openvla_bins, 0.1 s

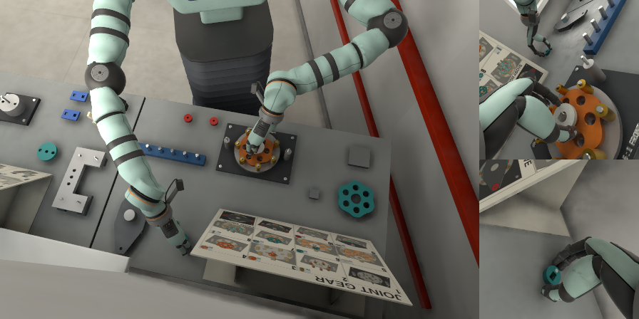R -157 215 898, 3 36 93, 46 82 -33, 34, tips 12 16 104, 20 62 106, 5 62 105. L 48 -38 950, 4 37 93, 53 -80 29, 23, tips 13 -15 104, 13 -62 105, 5 -37 53. Base. Camera 924, -3 -36 -93

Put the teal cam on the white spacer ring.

128 128 128 128 128 128 79 128 128 128 128 127 128 128 127 128 128 129 130 128 128 128 24 127 133 129 127 123 130 128 128 128 128 128 128
